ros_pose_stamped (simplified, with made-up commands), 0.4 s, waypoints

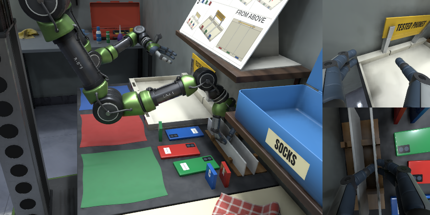R 628 -379 54, -2 -36 -93, -100 5 0, 0, tips 0 -9 145, 12 8 146, -12 8 146. L 644 275 145, 78 -45 -44, -50 -86 0, 89, tips 0 54 146, 12 -52 147, -12 -52 147. Base. Camera 137 -1103 625, 28 84 -47, 95 -30 3
right_pose: {position: {x: 0.6281, y: -0.3789, z: 0.0542}, orientation: {x: 0.678, y: -0.711, z: 0.128, w: 0.134}}
right_gripper: {position: 0.0000}
right_thumb: {thumb_x: 0.0000, thumb_y: -0.0089, thumb_z: 0.1446}
right_index: {index_x: 0.0115, index_y: 0.0080, index_z: 0.1459}
right_middle: {middle_x: -0.0115, middle_y: 0.0078, middle_z: 0.1464}
left_pose: {position: {x: 0.6445, y: 0.2749, z: 0.1446}, orientation: {x: 0.819, y: -0.220, z: 0.512, w: 0.139}}
left_gripper: {position: 0.0892}
left_thumb: {thumb_x: 0.0000, thumb_y: 0.0538, thumb_z: 0.1458}
left_index: {index_x: 0.0115, index_y: -0.0525, index_z: 0.1468}
left_middle: {middle_x: -0.0115, middle_y: -0.0525, middle_z: 0.1468}
base: {forward: 0.0000, left: 0.0000, turn_left: 0.000}

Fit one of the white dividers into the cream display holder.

right_pose: {position: {x: 0.6279, y: -0.3784, z: 0.0636}, orientation: {x: 0.678, y: -0.711, z: 0.128, w: 0.134}}
right_gripper: {position: 0.0001}
right_thumb: {thumb_x: 0.0000, thumb_y: 0.0046, thumb_z: 0.1383}
right_index: {index_x: 0.0115, index_y: -0.0019, index_z: 0.1412}
right_middle: {middle_x: -0.0115, middle_y: -0.0041, middle_z: 0.1414}
left_gripper: {position: 0.0895}
left_thumb: {thumb_x: 0.0000, thumb_y: 0.0535, thumb_z: 0.1457}
left_index: {index_x: 0.0115, index_y: -0.0525, index_z: 0.1467}
left_middle: {middle_x: -0.0115, middle_y: -0.0522, middle_z: 0.1468}
base: {forward: 0.0001, left: 0.0001, turn_left: 0.000}
